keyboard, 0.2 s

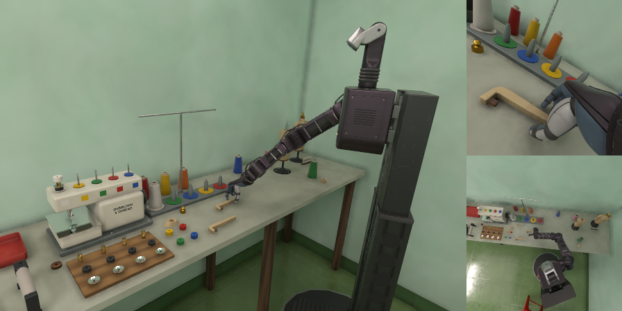R 19 605 1225, -18 97 -18, -70 0 71, 24, tips 13 12 105, 13 61 106, 6 37 62, -8 34 55, -18 33 50. Base. Camera 625, 1 30 95, 100 -5 0

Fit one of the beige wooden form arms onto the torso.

> f3 s1 x7 thumb 0 4 0 index 0 -4 0
